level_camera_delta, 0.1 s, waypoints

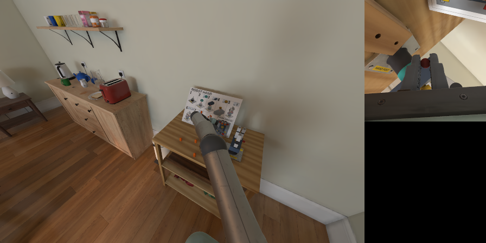R 274 594 606, 83 55 -11, 49 -59 64, 12. Base. Camera 1486, 0 63 78, 100 0 0

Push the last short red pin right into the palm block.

R509500494493500491488 B500500500
